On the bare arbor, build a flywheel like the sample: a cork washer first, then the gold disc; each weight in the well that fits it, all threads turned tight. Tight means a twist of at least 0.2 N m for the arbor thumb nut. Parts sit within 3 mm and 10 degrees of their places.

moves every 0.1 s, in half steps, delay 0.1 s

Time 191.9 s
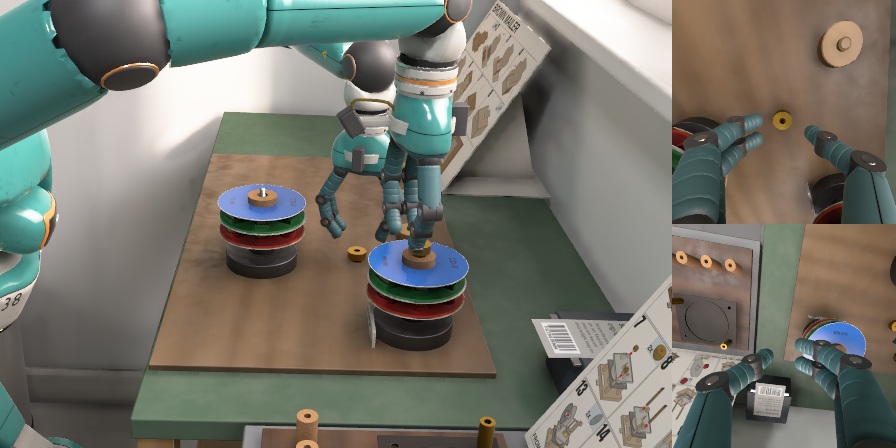C526 R523594445501600500478501598023t500480646i512520646m488519646e459537406 L514629516501600500596499472045t500531645i512469646m488469646e469567576

L499520498499500502500t500498500i500502500m500501500
L499530498t500495500i500504500m500504500e502508499
L500534500t500500501i500501500m500500501e503508497
L500530500t500497500i500503500m500503500
L500522500t500500501i500501500m500501500
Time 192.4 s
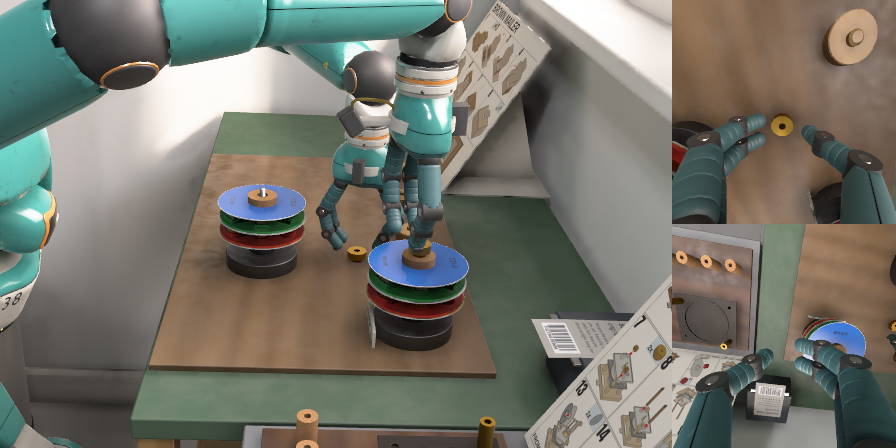C526 R523594445501600500478501598023t500480646i512520646m488519646e459537406 L514635516499600500596500472039t500528645i512473646m488472646e470570576

Lt500497500i500502500m500502500
L500502500t500501500i500499500
Lt500501500
Li500499500
Lt500495500i500504500m500504500
Lt500488500i500512500m500512500
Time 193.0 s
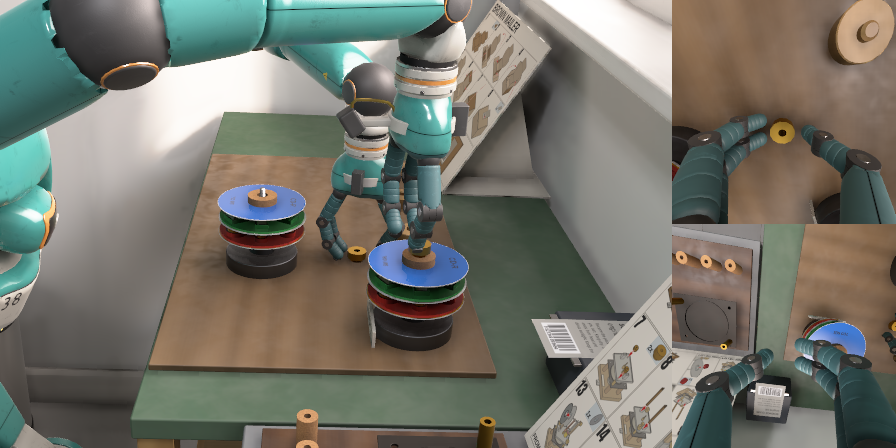C526 R523594445501600500478501598023t500480646i512520646m488519646e459537406 L514637516500600499596500472037t500528646i512473646m488473646e470570576

Lt500488500
Lt500495500i500504500m500504500
Lt500497498i500502499m500502499
Lt500494497i500504498m500504498
L500498500t500492497i500506498m500506498
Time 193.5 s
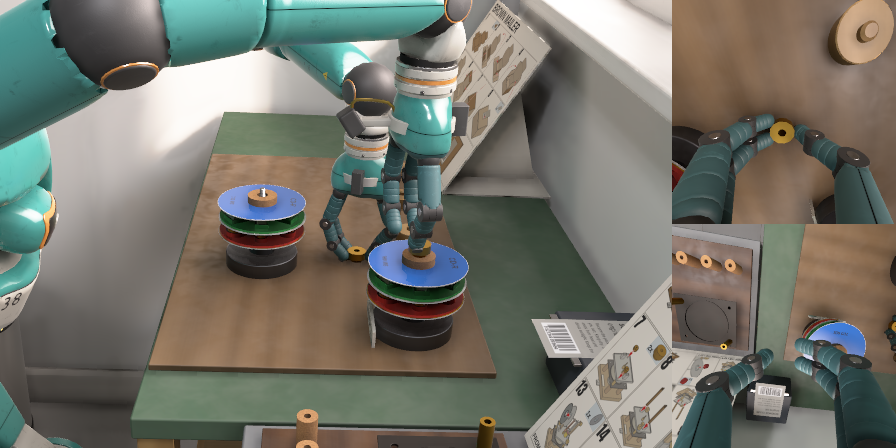C526 R523594445501600500478501598023t500480646i512520646m488519646e459537406 L514637516500600499596500472020t500519645i512481647m488482647e470570576

L500484500
L500466500i500506498m500506498
L494444500500492500500t500493498
L485428498500480500500
L472420498500464500500
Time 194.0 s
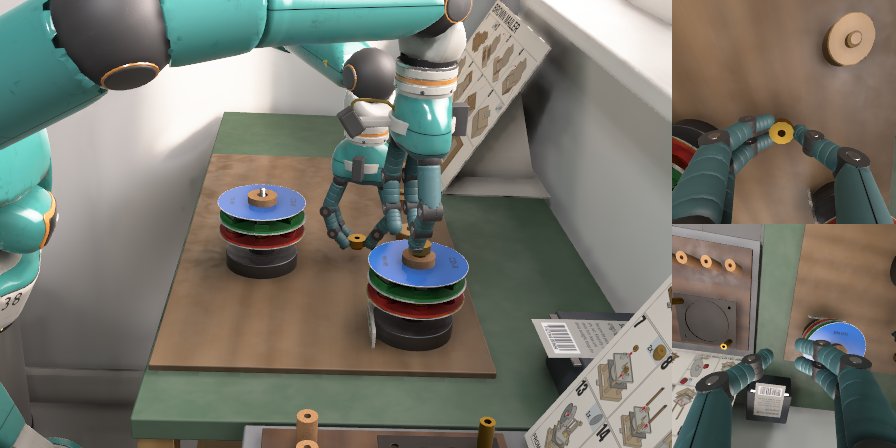C526 R523594445501600500478501598023t500480646i512520646m488519646e459537406 L513629516500600499597500476018t500517645i512482646m488482646e469566577

L461422495500452500500
L453434495502440499500
L446450493502430499500e481462512
L441464492500424500500e479464512
L440470492499422502500
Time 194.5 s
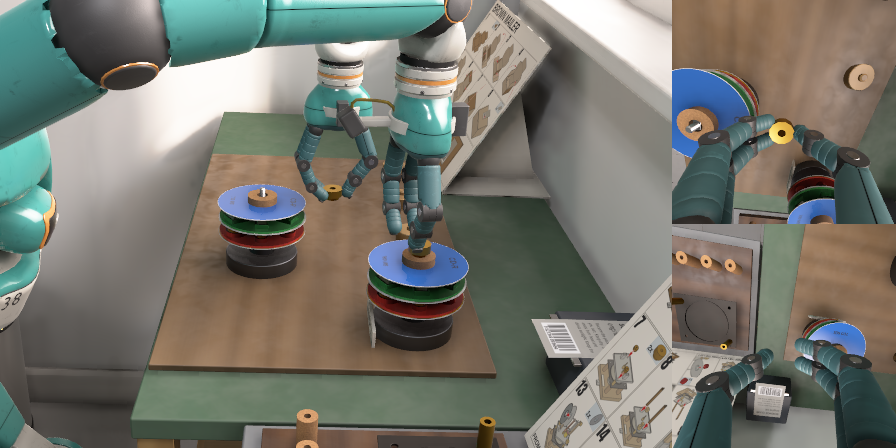C526 R523594445501600500478500598023t500480646i512520646m488519646e459537406 L501611514501600500596499528018t500517645i512482646m488482646e463556580

L440476492499422502500
L441476492500422500500
L444478493500426500500
L448482494501434502500
L461492495501448502500
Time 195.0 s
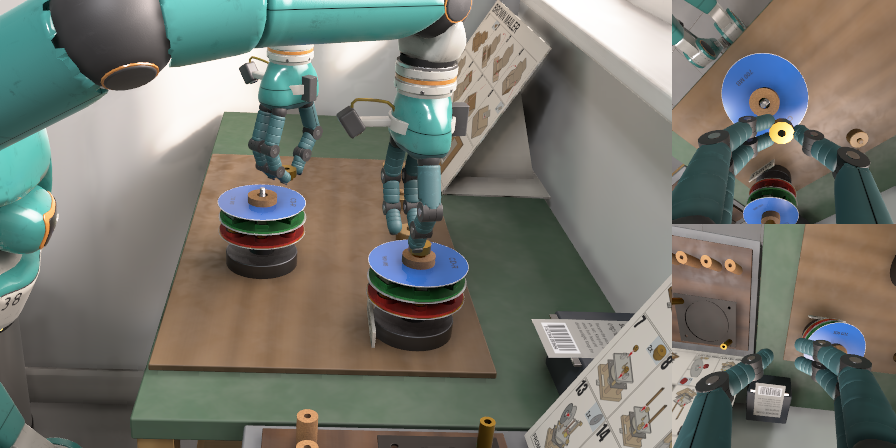C526 R523594445501600500478501598023t500480646i512520646m488519646e459537406 L486605513501600499561500579018t500517645i512482646m488482646e460551583

L472502496501464502500
L485514498501480502500
L494518500498492501500
L498514501498498501500
hold
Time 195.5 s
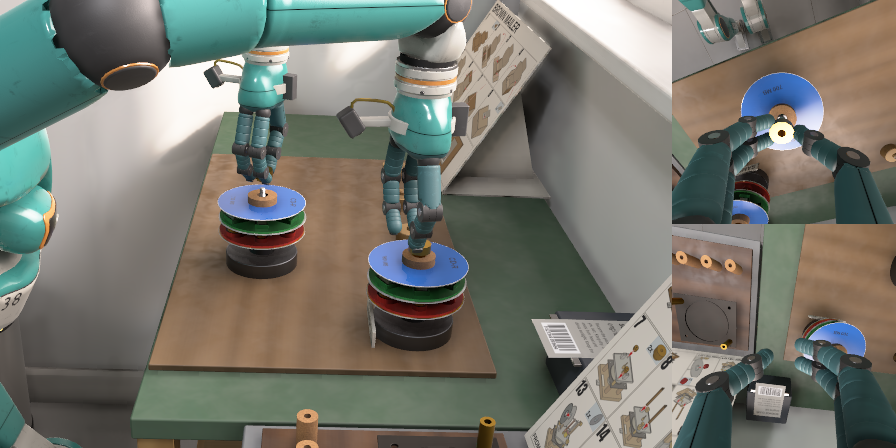C526 R523594445501600500478501598023t500480646i512520646m488519646e459537406 L480606512500600499535500594018t500517645i512482646m488482646e459550584

hold
hold
L500502500
L500504500
L500506500
L500508500
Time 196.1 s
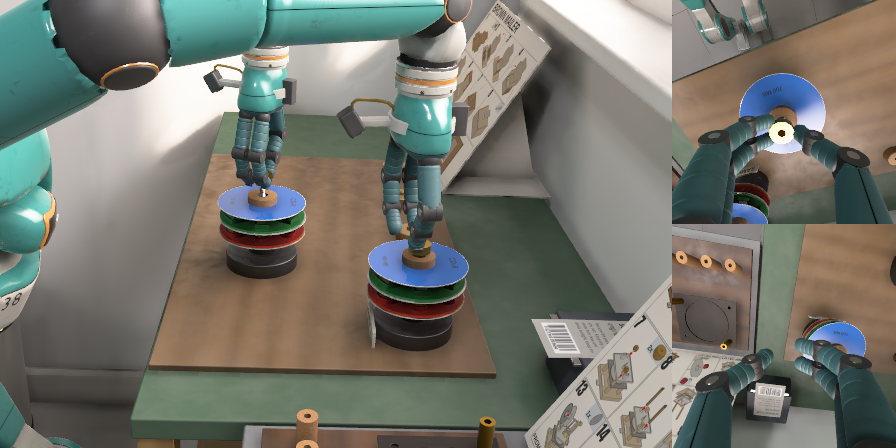C526 R523594445501600500478501598023t500480646i512520646m488519646e459537406 L480608512500600499535501594018t500517645i512482646m488482646e459551584

L500510500
L500512500e499498502
L500512500
L500508500
hold
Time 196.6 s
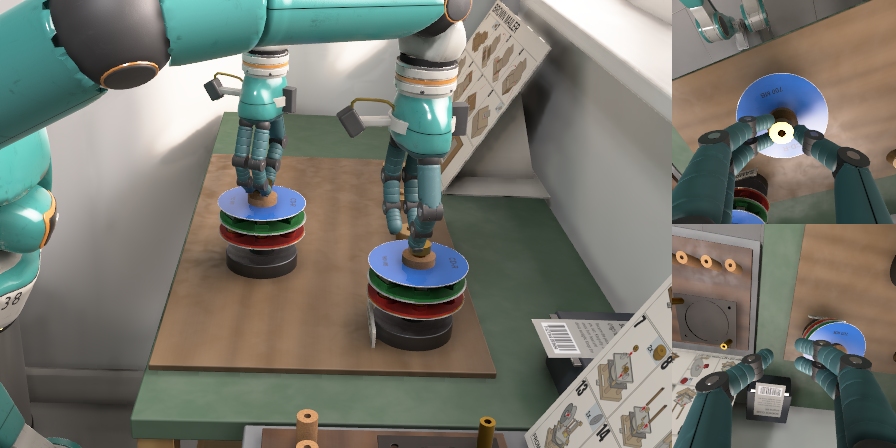C526 R523594445501600500478501598023t500480646i512520646m488519646e459537406 L480610512500600499535501594018t500518645i512482646m488482646e459551584

L500500500
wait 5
L500500500500524500500t500491496i500507498m500507498
L500500500500554500500t500487495i500510497m500510497
L500500500500582500500t500486495i500511497
L500500500499602498500m500511497
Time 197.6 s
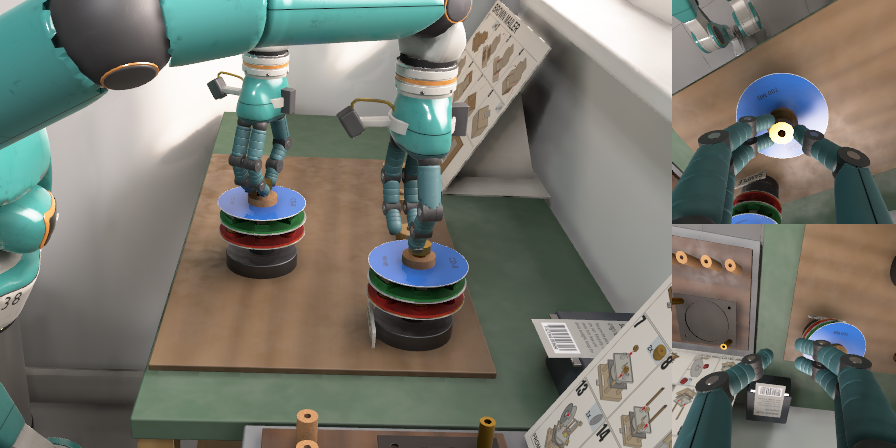C526 R523594445501600500478501598023t500480646i512520646m488519646e459537406 L480610512500600499558501581017t500517645i512482646m488483646e459553584

L499500498499612498500e504508499
L499500498500614500500
L499500498500614500500
L499500498500614500500
L499500498500614500500e506510498
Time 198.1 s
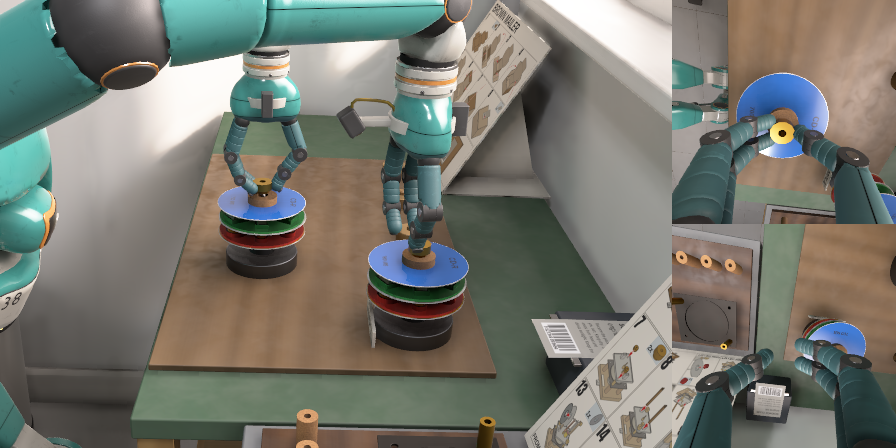C526 R523594445501600500478501598023t500480646i512520646m488519646e459537406 L480610511500600499600500493017t500517645i512483646m488483646e461556584

L499500498499614498500
L498500499499614498500
L498502499502614499500e506510498
L498502499502614499500
L498500501500614500500
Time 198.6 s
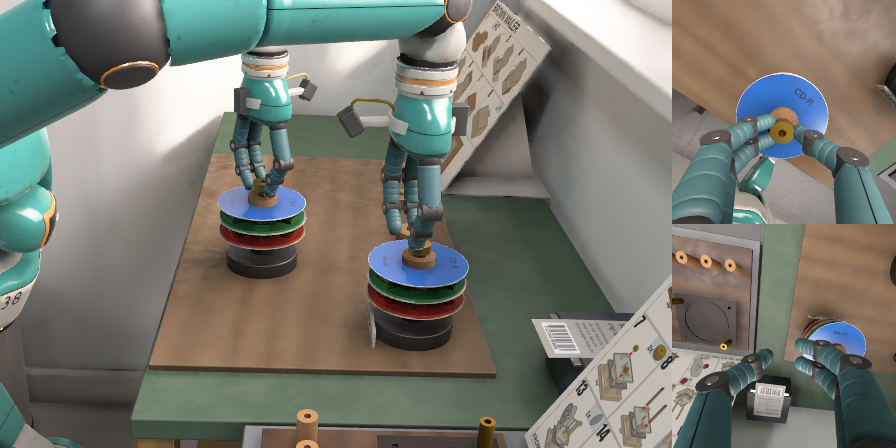C526 R523594445501600500478501598023t500480646i512520646m488519646e459537406 L479611511500600500543500410017t500517645i512483646m488483646e463559583

L498500501500614500500e502512506
L498500501499614498500
L496500501499614498500
L499500502500612500500e501508502
L499500502500612500500
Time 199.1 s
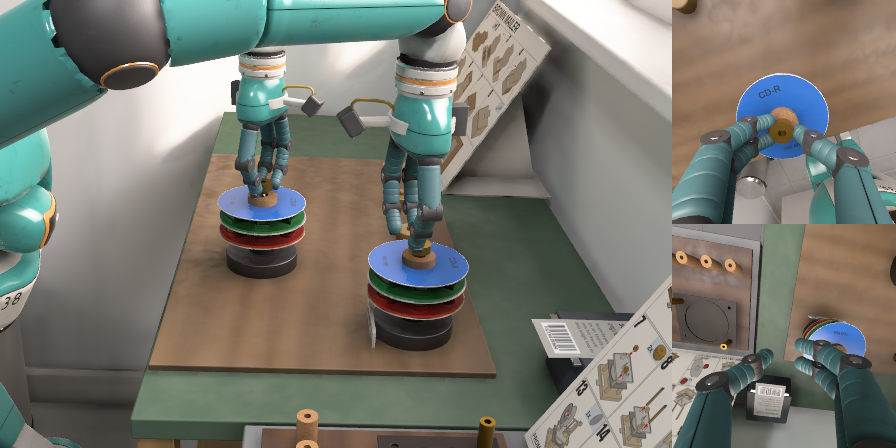C526 R523594445501600500478501598023t500480646i512520646m488519646e459537406 L479611511501600499443500418017t500517645i512483646m488483646e463562584

L499500502500614500500
L499502502500614500500
L499502502500614500500e502514501
L501500502500614500500
L501500504502614499500e501510504
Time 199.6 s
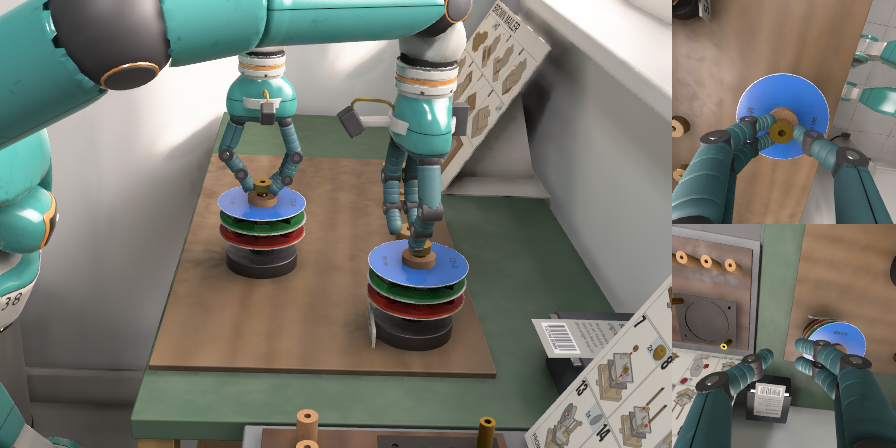C526 R523594445501600500478501598023t500480646i512520646m488519646e459537406 L479611511500600499400501507017t500517645i512482646m488483646e464566584

L501502504501614498500
L501500502499610498500
L502500501500592500500
L502500501500570500500e501504498
L501500502502540499500
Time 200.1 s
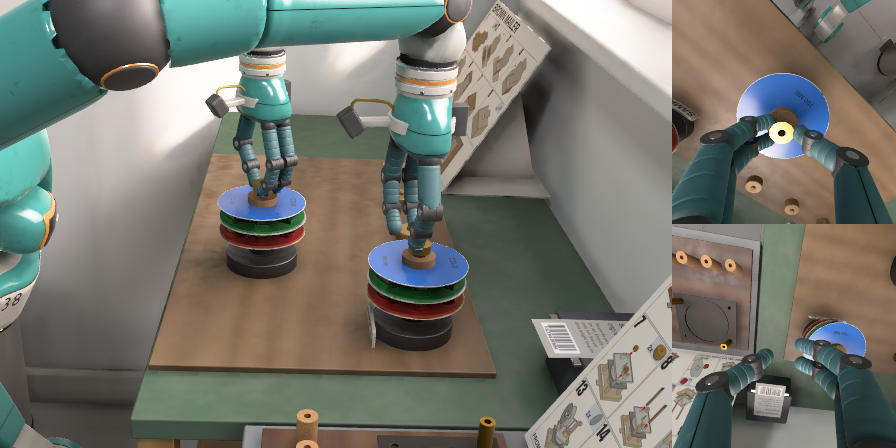C526 R523594445501600500478501598023t500480646i512520646m488519646e459537406 L479611512501600498447502585017t500517645i512482646m488483647e465569584

hold
hold
hold
Lt500490496i500508497m500508497
L500502500500494500500t500496499i500503499m500503499
L500502500500472500500t500501500i500499500m500499500
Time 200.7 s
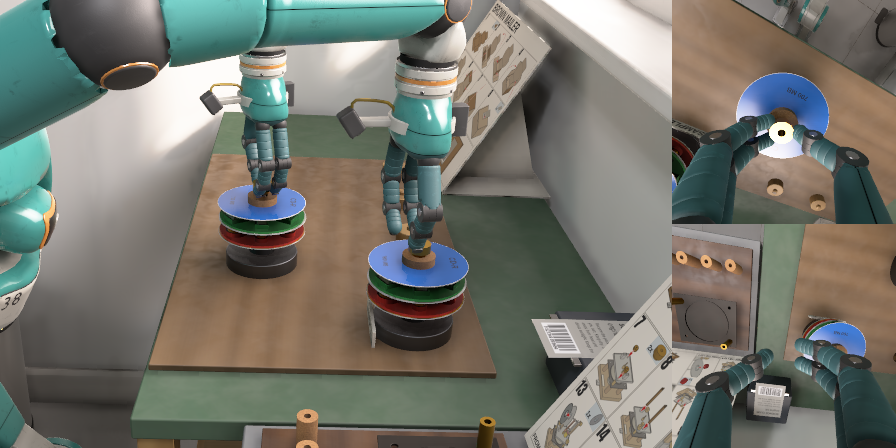C526 R523594445501600500478501598023t500480646i512520646m488519646e459537406 L479611512501600499457501590017t500517645i512482647m488483647e465569584

L500500500500446500500t500502500i500498500m500498500
L498500501501418502500t500503500i500497500m500497500
L498500499501396502500t500504500i500496500m500496500e498484499
L499500498500384500500t500505500i500495500m500496500
L499500498500382500500i500497500
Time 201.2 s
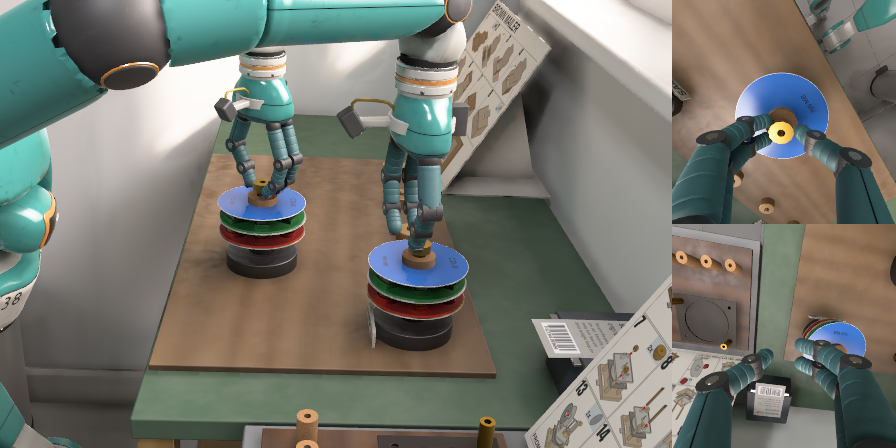C526 R523594445501600500478501598023t500480646i512520646m488519646e459537406 L479611512500600500410500543026t500521646i512478647m488479647e464566584

L498500499500382500500i500499500e498488499
L499498498500382500500
L501498498500382500500e496482499
L501498498500382500500
L499500498500382500500
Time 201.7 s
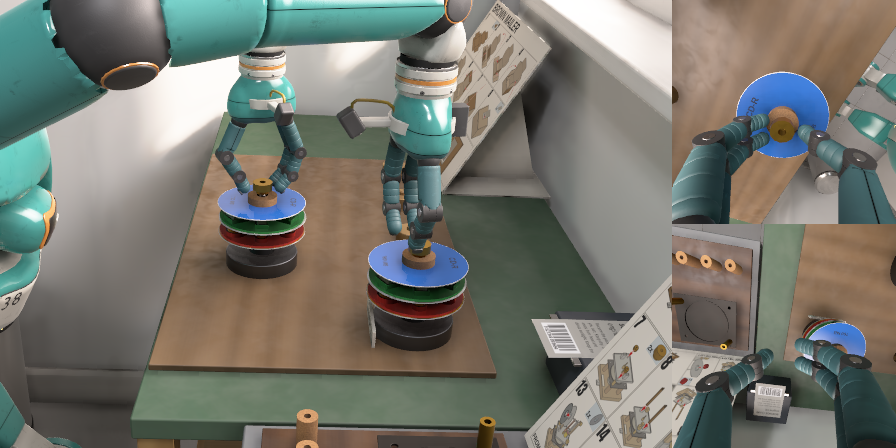C526 R523594445501600500478501598023t500480646i512520646m488519646e459537406 L479610511500600500420500440031t500524646i512476647m488476647e463562583

L501500498500382500500e497484497
L502500499500382500500
L502500499500382500500
L502500499501382502500
L502498499501382502500e496486499
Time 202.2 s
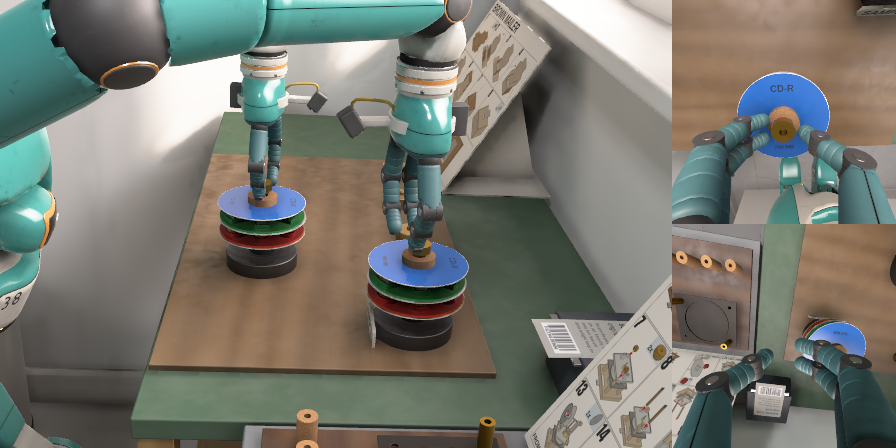C526 R523594445501600500478501598023t500480646i512520646m488519646e459537406 L479611511499600500505500400031t500524646i512476647m488476647e463560583

L502500501502382499500
L501500502502382499500
L501500502500382500500e492482500
L501498502500382500500
L501500502500382500500
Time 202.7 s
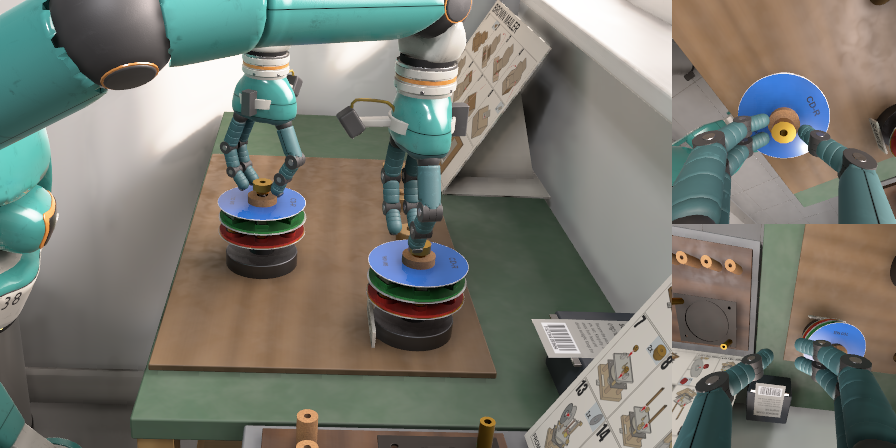C526 R523594445501600500478501598023t500480646i512520646m488519646e459537406 L480610511499600499595501468031t500524646i512476647m488476647e461555584

L501500502500382500500
L501500502501382502500e492482500
L499500502501382502500
L498500501500382500500
L498500501500386500500
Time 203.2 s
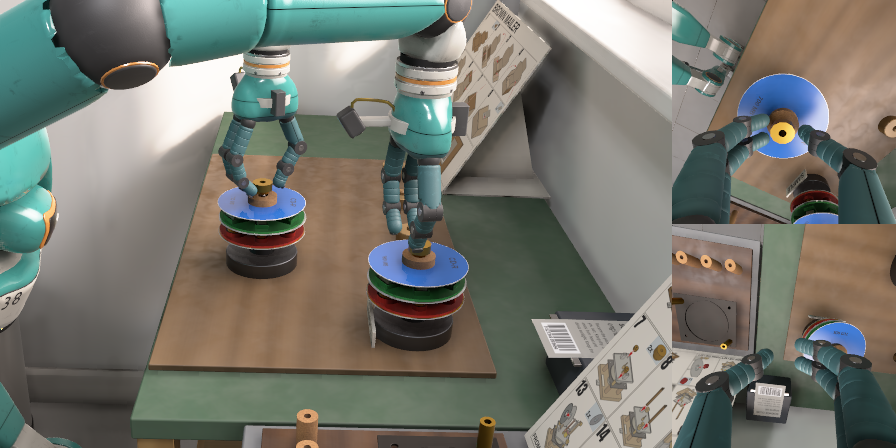C526 R523594445501600500478501598023t500480646i512520646m488519646e459537406 L480610512499600498579502561031t500524646i512476647m488476647e459552584

L498498501500404500500
L498500501501428502500
L500500500500460500500
L500500500500486500500
hold
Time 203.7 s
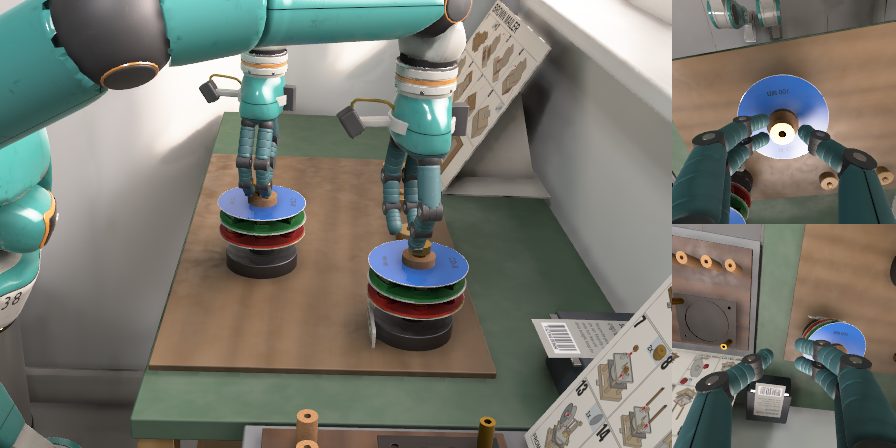C526 R523594445501600500478501598023t500480646i512520646m488519646e459537406 L479610512500600498515502599031t500524646i512476647m488476647e458551584

hold
L502498499t500495500i500505500m500505500
Lm500506500
L502498499t500495500i500505500
L502500499500502500500t500495500i500505500m500506500
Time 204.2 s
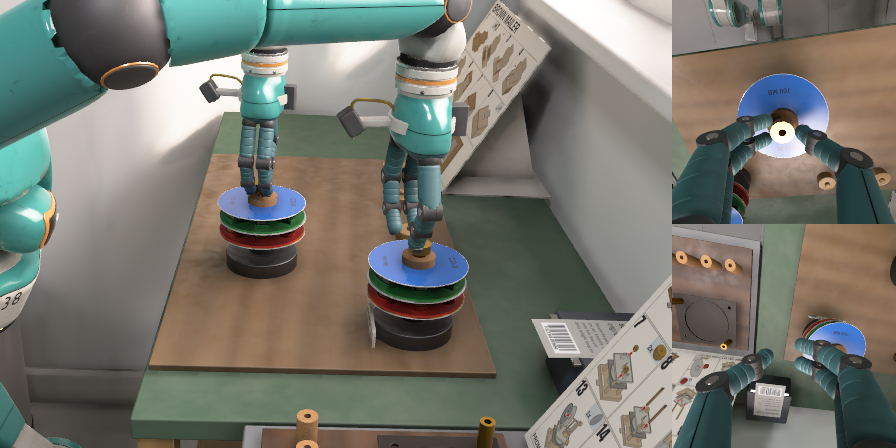C526 R523594445501600500478501598023t500480646i512520646m488519646e459537406 L479610512500600498514502599023t500520646i512480647m488480647e458551584

Lt500499500i500505500m500506500
L500500500500504500500t500498499i500501499m500502499
L501500502500526500500t500493497i500505498m500505498e499498498
L501502502500554500500t500486495i500508497m500509496
L502500499500584500500t500484494i500512496m500512496
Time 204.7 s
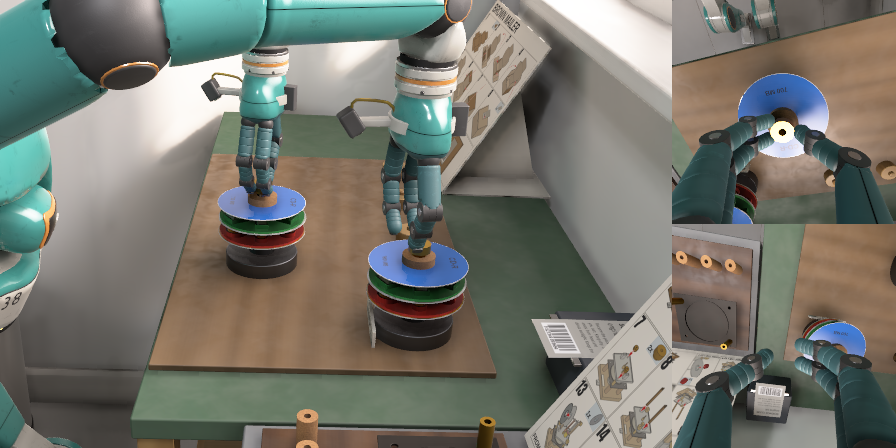C526 R523594445501600500478501598023t500480646i512520646m488519646e459537406 L480610512500600498528502596019t500519645i512482647m488483647e458551584

L502500499500606500500m500512495
L502500499500616500500m500513495e505506496
L499500498500618500500
L499500498500618500500
L499500498500618500500
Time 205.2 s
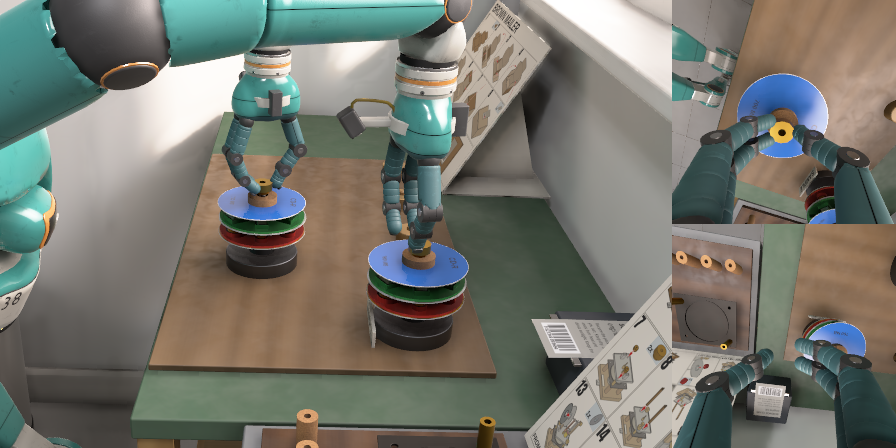C526 R523594445501600500478501598023t500480646i512520646m488519646e459537406 L480610511499600499596501529017t500518645i512483646m488483647e460553584

L499500498500620500500
L500500500500620500500e505508496
L498500501500618500500
L498500501500618500500
L498500501500618500500
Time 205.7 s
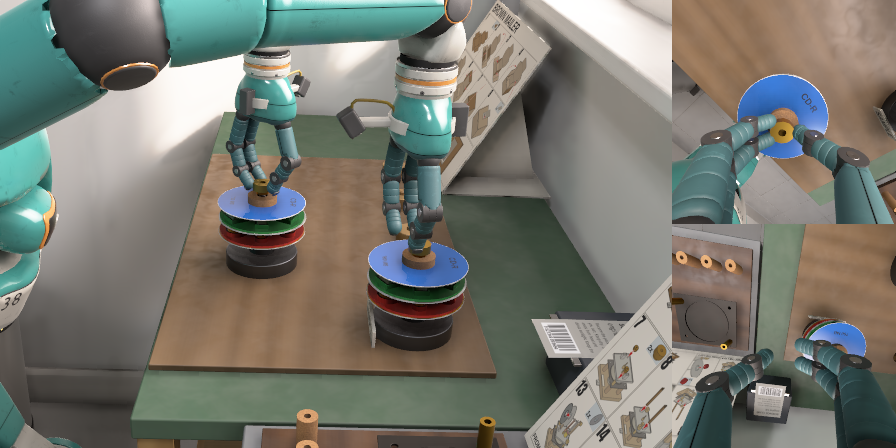C526 R523594445501600500478501598023t500480646i512520646m488519646e459537406 L480610511499600501562501421017t500518645i512483646m488483647e462558583

L498500501500618500500e504508499
L498500501500618500500
L499500502500618500500
L499500502500618500500
L499500502500618500500e502510499
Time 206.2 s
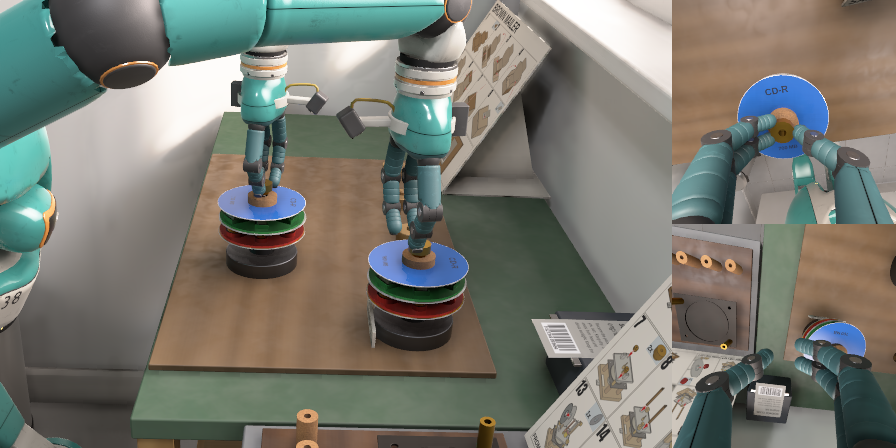C526 R523594445501600500478501598023t500480646i512520646m488519646e459537406 L479610511500600501459501409017t500518645i512484646m488483646e464562583

L499500502500618500500
L501500504500618500500
L501500504500618500500e501514504
L501500504500618500500
L501500504500618500500e499510504
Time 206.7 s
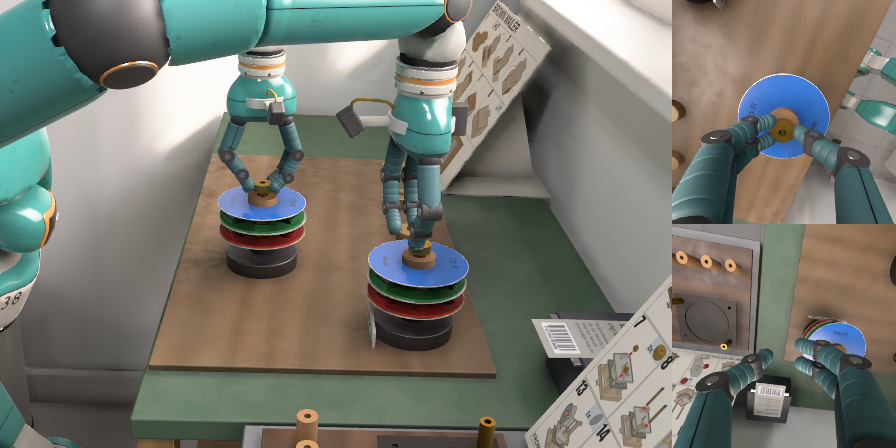C526 R523594445501600500478501598023t500480646i512520646m488519646e459537406 L479610511501600500402501483017t500518645i512484646m488484646e464564583

L503500503500618500500m500511496
L502498501500618500500
L502500501499616498500e502514501
L502500501499598498500
L502498501500572500500
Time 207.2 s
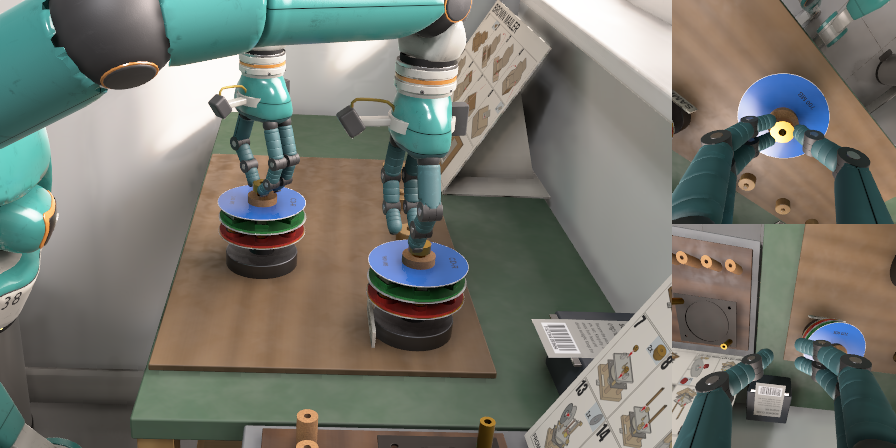C526 R523594445501600500478501598023t500480646i512520646m488519646e459537406 L479610512501600498437502578017t500518645i512483646m488484646e464568584

L502500501500540500500
hold
hold
hold
Lt500492497i500505498m500506498
L502498499502494499500t500499500i500501500m500501500
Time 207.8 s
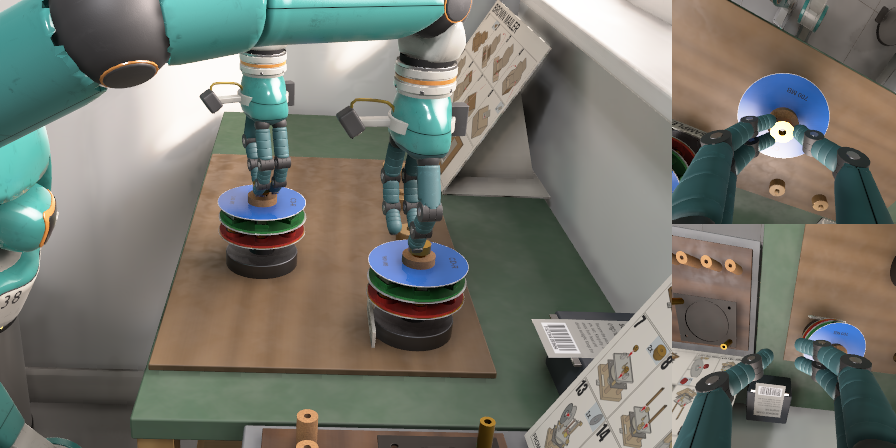C526 R523594445501600500478501598023t500480646i512520646m488519646e459537406 L479610512501600498459502591017t500518645i512483646m488484646e465570584

L500498500500472500500t500502500i500499500m500498500
Re498500501 L500500500500444500500t500503500i500498500m500497500e496486501
L500500500500414500500t500503500i500496500m500496500
L500500500500394500500t500505500i500495500m500495500
L499500498499384498500t500503500
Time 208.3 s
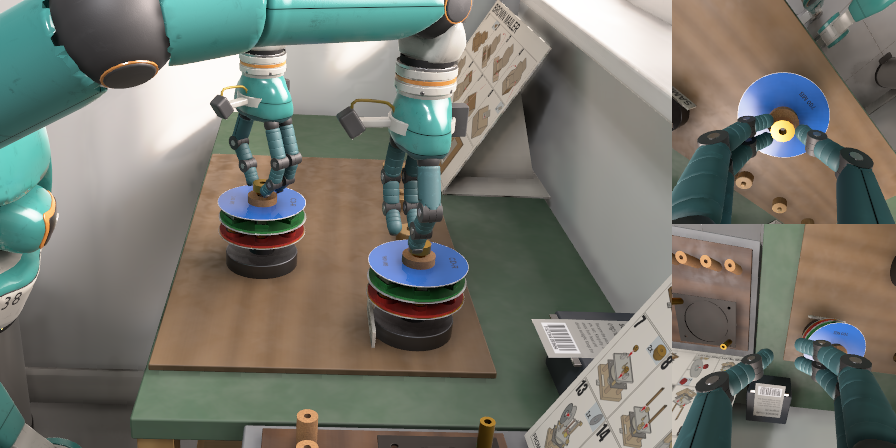C526 R523594445501600500478500598023t500480646i512520646m488519646e459537406 L479610512501600499421501562025t500522646i512480647m488480647e464568584

L498500499499382498500e497482497
L498500499500382500500
L499500498500382500500
L501500498500382500500e499484496
L501500498499382498500
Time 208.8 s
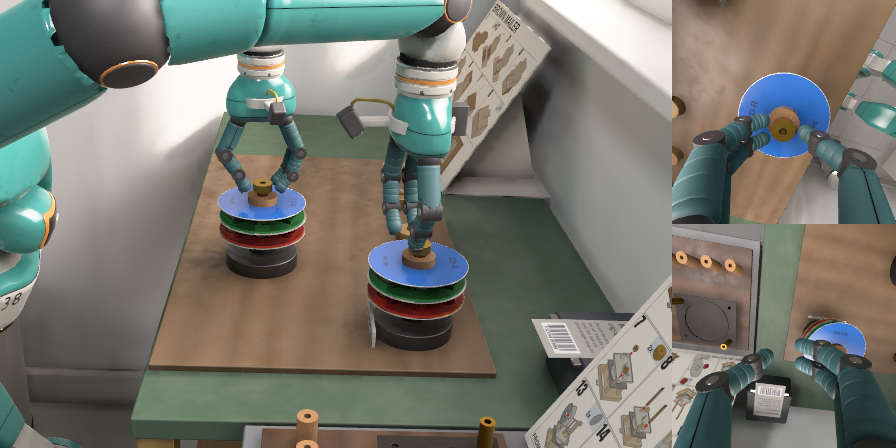C526 R523594445501600500478501598023t500480646i512520646m488519646e459537406 L479610511501600501414502450030t500524646i512477647m488477647e464563583

L501500498499380498500
L500500500500382500500e496486501
L502500499500382500500
L502500499499382498500
L502500499499382498500e496486499
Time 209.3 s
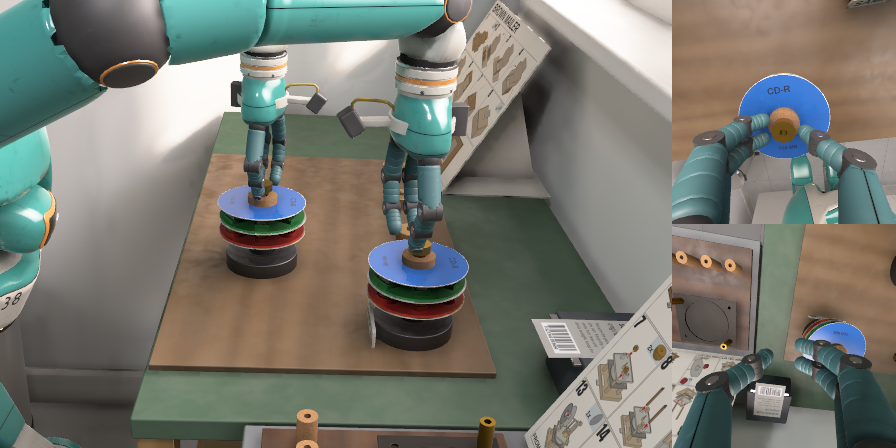C526 R523594445501600500478501598023t500480646i512520646m488519646e459537406 L479610511500600502494502400030t500524646i512477647m488477647e463560582

L501500502500382500500
L501500502500380500500
L502500501500380500500e494488502
L502500501500382500500
L500500500499382498500
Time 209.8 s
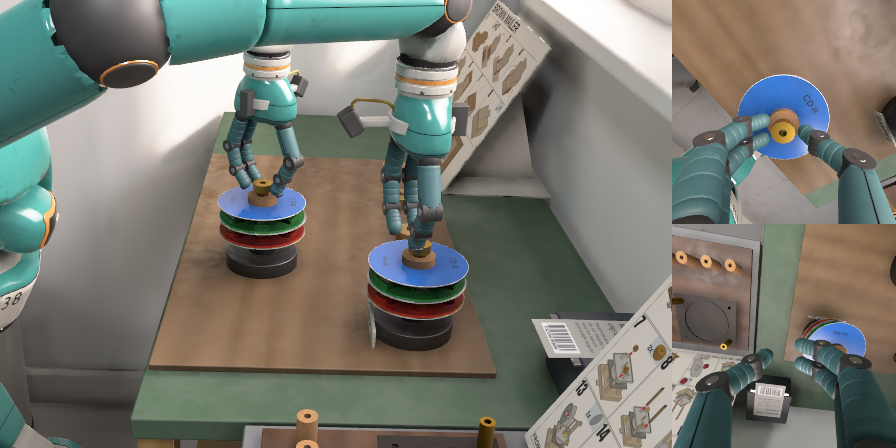C526 R523594445501600500478501598023t500480646i512520646m488519646e459537406 L480610511499600501586502449030t500524646i512477647m488477647e462557583

L500500500499382498500e490482503
L501500502500382500500
L501498502500382500500
L499500502500382500500
L499500502500382500500e490484503
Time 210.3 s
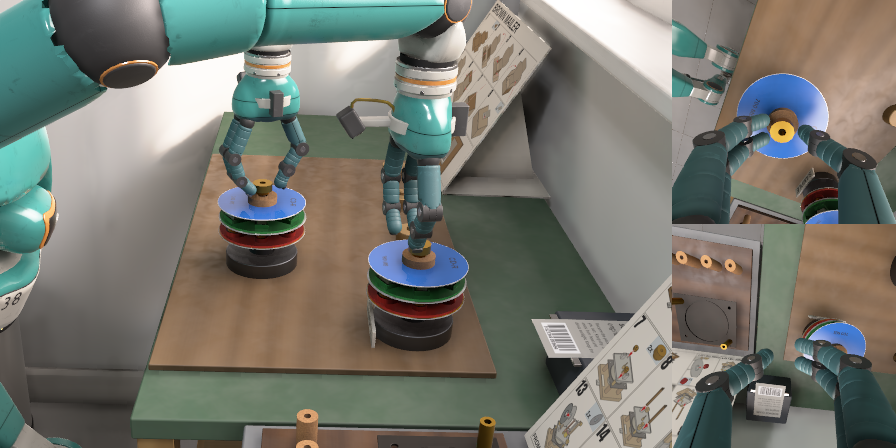C526 R523594445501600500478501598023t500480646i512520646m488519646e459537406 L480610512499600499579501561030t500524646i512477647m488477647e460553584

L498500501500384500500
L498500501500404500500
L498500501500428500500
L500500500500460500500
L500500500500486500500
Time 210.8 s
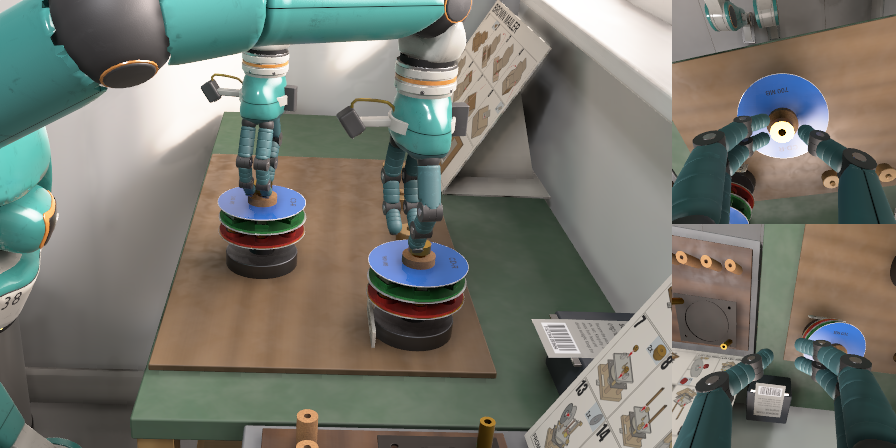C526 R523594445501600500478501598023t500480646i512520646m488519646e459537406 L479610512500600498515502599030t500524646i512476647m488477647e458551584

hold
hold
Lt500494500i500505500m500506500
hold
Li500505500
L500500500500502500500t500494500i500505500m500506500
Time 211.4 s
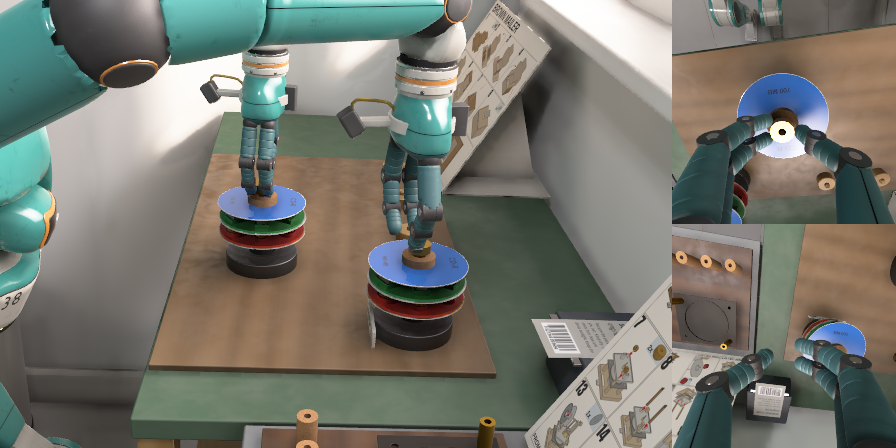C526 R523594445501600500478501598023t500480646i512520646m488519646e459537406 L479610512500600498514502599022t500520646i512480647m488481647e458551584

Lt500499500i500506500m500501500
L500500500500506500500t500496499i500503499m500503499
L500502500500526500500t500491496i500506497m500507497
L501502502500554500500t500485494i500509496m500511496
L500500500500584500500t500488495i500508497m500509497e504506499
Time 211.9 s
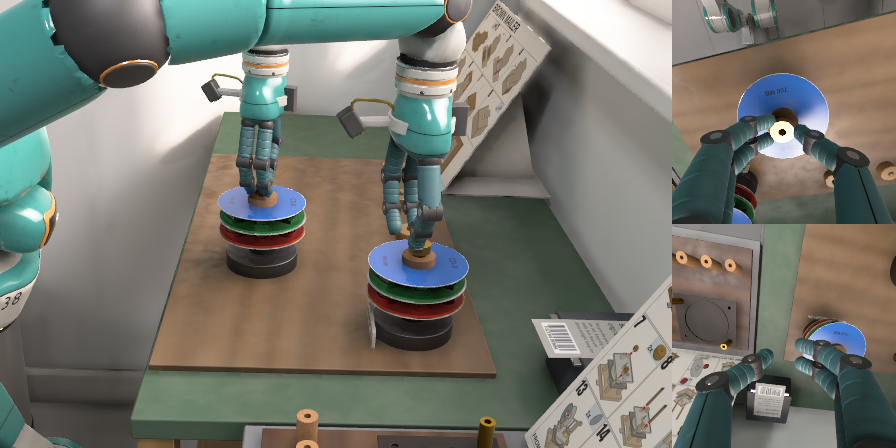C526 R523594445501600500478501598023t500480646i512520646m488519646e459537406 L480610512499600498534502594018t500518645i512483646m488482647e459552584

L502500499500606500500
L500500500500616500500t500488495i500509497m500510496
L500500500500618500500t500487495i500510497m500511496e505508496
L499500498502618499500t500486494i500510496
L499498498500618500500i500511496m500512496
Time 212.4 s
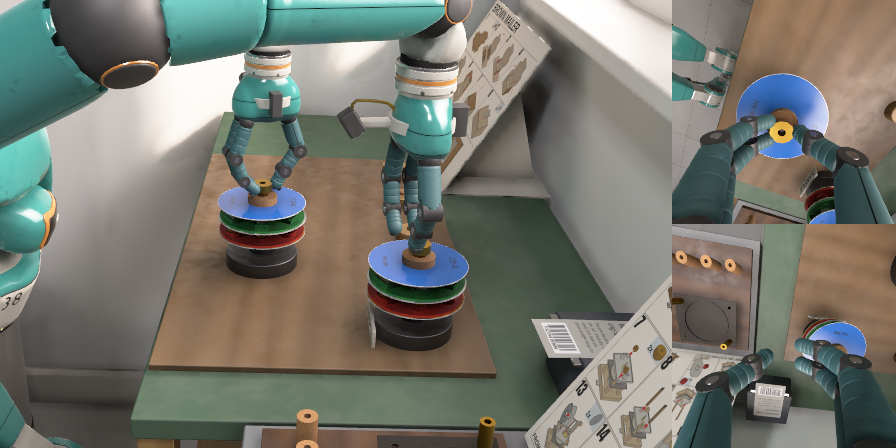C526 R523595445501600500478501598023t500480646i512520646m488519646e459537406 L480610511499600500598501519017t500517645i512483646m488483647e460554583

L500500500500618500500t500485494
L500500500500618500500e506510498
L498500501499618498500
L498500501500618500500
L498500501500618500500e504510499
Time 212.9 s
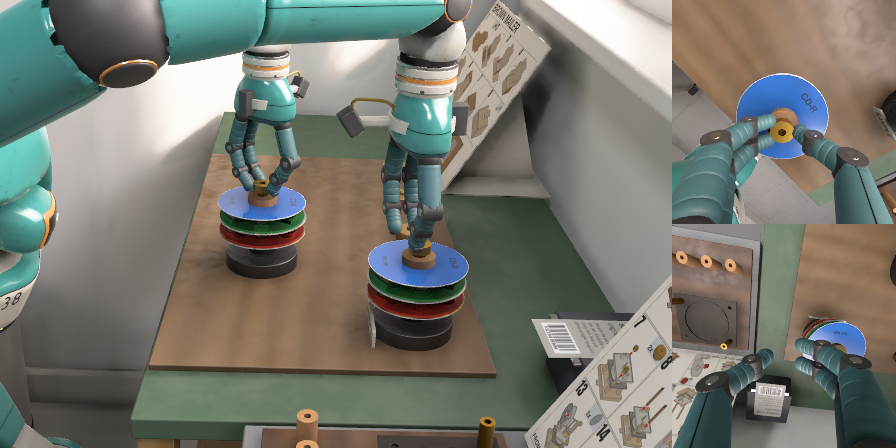C526 R523594445501600500478500598023t500480646i512520646m488519646e459537406 L480610511500600500570500429017t500517645i512483646m488483646e462557583

L498500501500618500500
L499498502499618498500
L499500502502618499500
L499500502502618499500e504510499
L501498502500618500500
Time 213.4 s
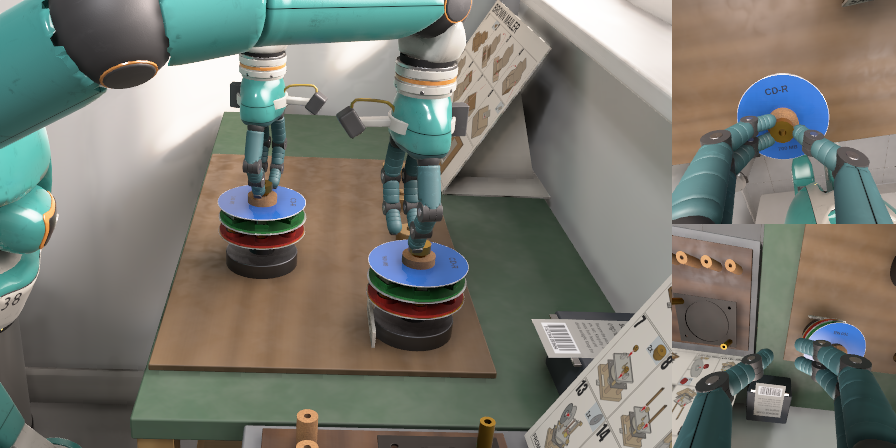C526 R523594445501600500478500598023t500480646i512520646m488519646e459537406 L479610511501600501460501408017t500518645i512483646m488483646e463561583

L501500502500618500500
L501500502500618500500e501512504
L501500504500618500500
L501500504500618500500
L501500502500618500500e501514504
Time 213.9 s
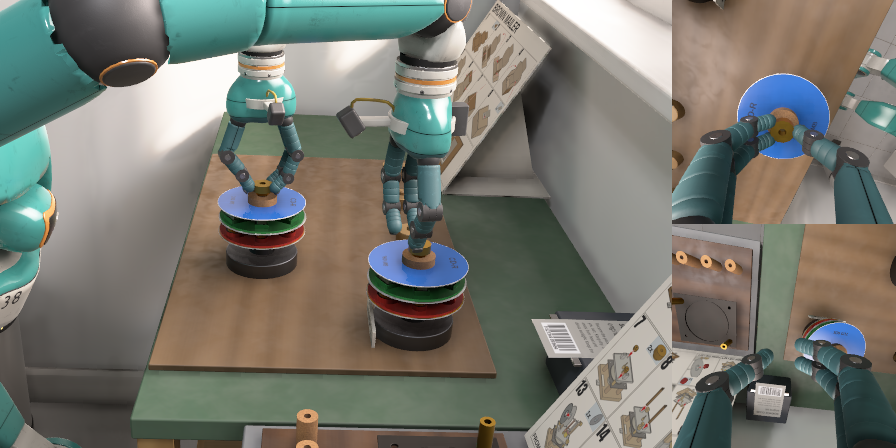C526 R523594445501600500478501598023t500480646i512520646m488519646e459536406 L479611511501600499402501482017t500518645i512483646m488483646e464564584

L502500501500618500500
L502498501500618500500e501512504
L502500501500616500500
L502500501500598500500
L502500501500572500500
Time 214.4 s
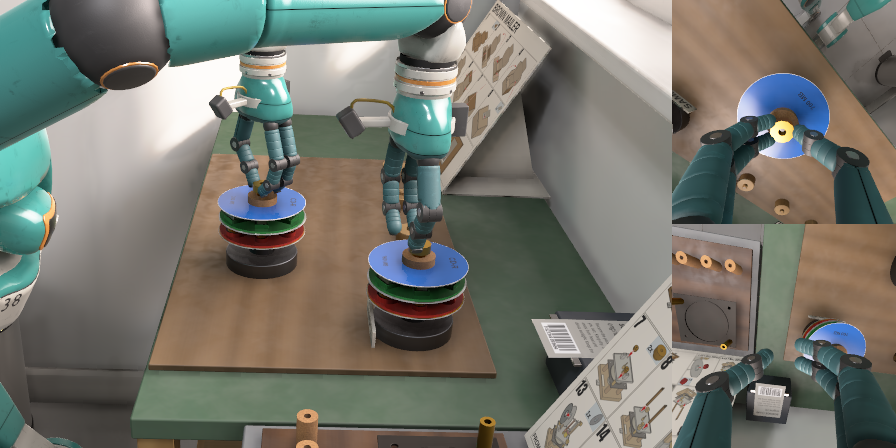C526 R523594445501600500478501598023t500480646i512520646m488519646e459537406 L479611512500600498443501582017t500518645i512483646m488483646e465569584

L501498502499540498500
Le498496501
L500500500
hold
Lt500489495i500508497m500508497
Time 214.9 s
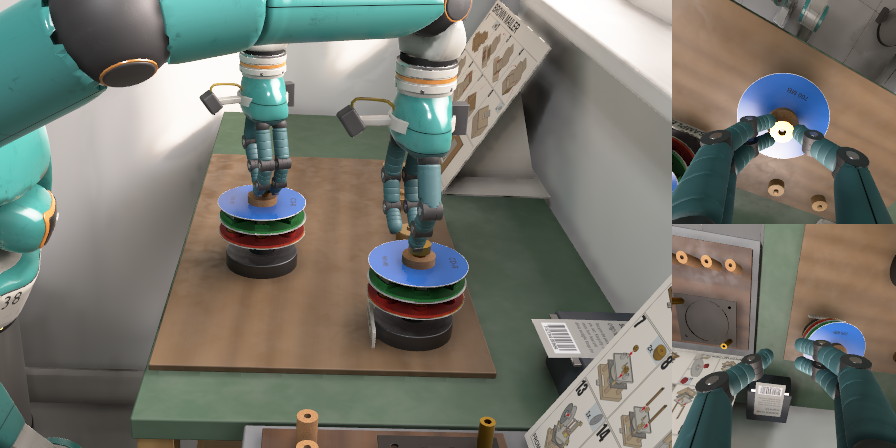C526 R523594445501600500478500598023t500480646i512520646m488519646e459536406 L479611512501600498458502591017t500517645i512483646m488483647e464569584

Lt500496499i500503499m500503499
L500498500500494500500t500501500i500499500m500499500
L500498500500474500500t500502500i500498500m500498500
L500500500500448500500t500503500i500497500m500497500
L500500500500416500500t500504500i500496500m500496500e496486501
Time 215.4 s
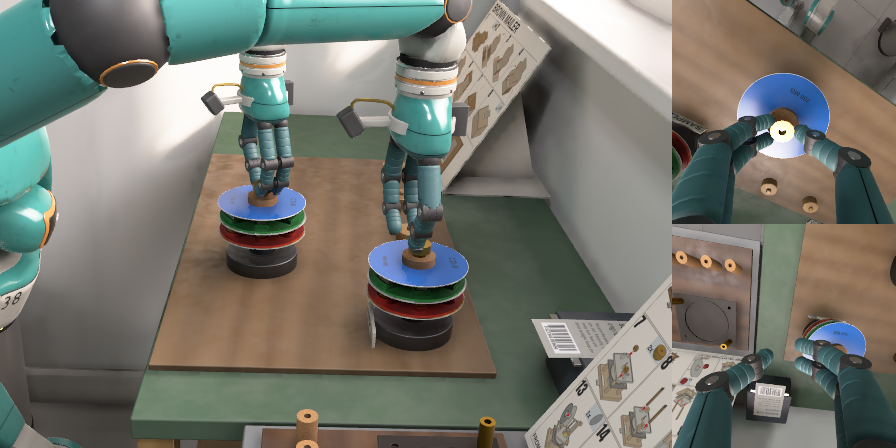C526 R523594445501600500478501598023t500480646i512520646m488519646e459537406 L479610512501600498441502581023t500520646i512481647m488481647e464568584

L499500498500394500500t500505500i500495500m500496500
L499500498500384500500i500497500
L498502499501382502500t500502500e498484499
L499500498500382500500
L499498498500382500500
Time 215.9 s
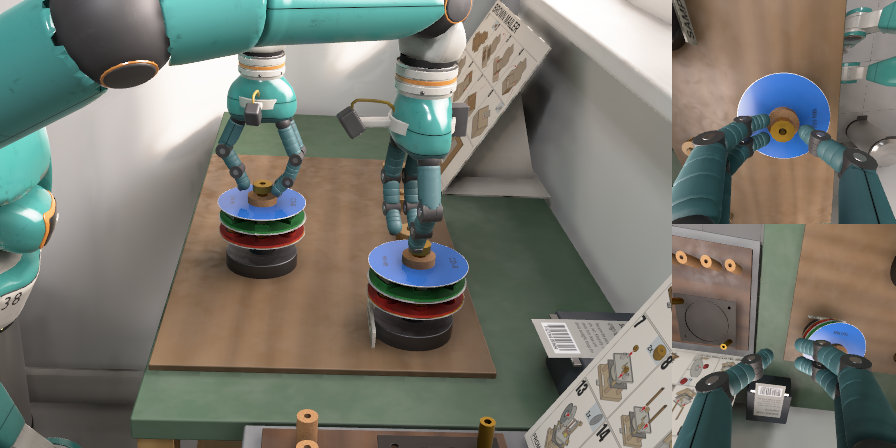C526 R523595445501600500478501598023t500480646i512520646m488519646e459537406 L479611511501600500400501490031t500525646i512477647m488477647e464564584

L501500498500382500500
L501500498500382500500e498484499
L501500498500382500500
L500500500500382500500
L500500500500382500500e496486499
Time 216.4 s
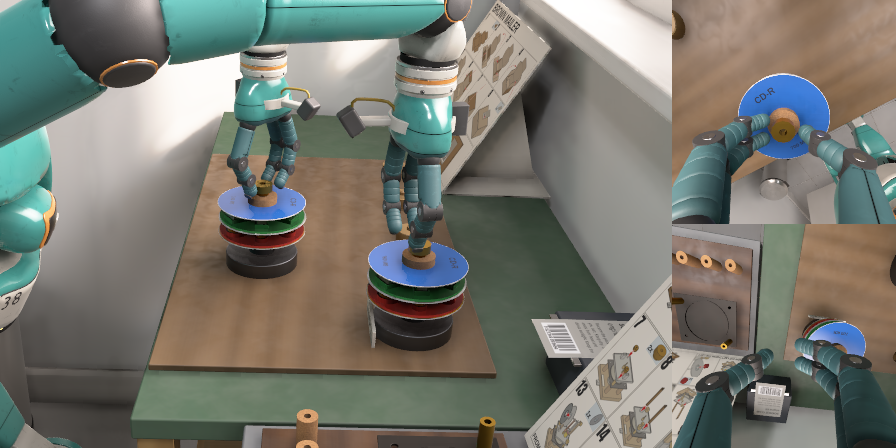C526 R523594445501600500478501598023t500480646i512520646m488519646e459537406 L479611511500600501462501407031t500525646i512477647m488477647e463561583

L502500499502382499500
L502500499502382499500
L502500499500382500500e493484504
L502500501500380500500
L501500502500380500500
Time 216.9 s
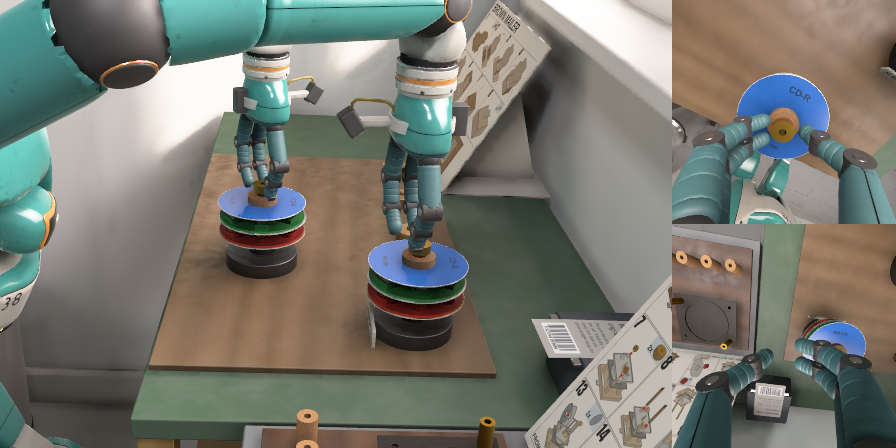C526 R523594445501600500478501598023t500480646i512520646m488519646e459537406 L480611511499600501556501417031t500525646i512477647m488477647e463558583

L501500502500382500500
L501500502502384499500e492484502
L501500502502382499500
L501500502500382500500
L501500502500382500500
